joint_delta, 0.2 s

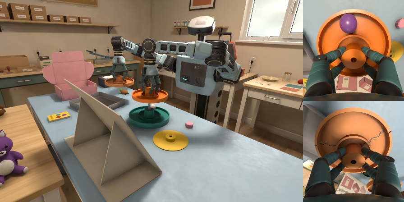R joints 130 64 -112 96 -67 92 68, 483 -309 170, 11 15 -98, -81 59 0, 31, tips 18 -23 130, 19 25 131, -19 23 131, -19 -25 131. L joints 120 7 -104 67 -60 93 150, 504 5 165, 0 0 -100, -7 100 0, 31, tips 19 24 130, 19 -23 130, -19 -21 131, -19 22 131. Torso joints 540. Base. Camera 1081 628 438, -64 -67 -37, -73 68 2

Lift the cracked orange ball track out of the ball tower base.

R501500500500500501500485t500514496i501476491m501476491r501525490 L483510478537491459513486t499486496i501524490m502521492r502478491 B500500500
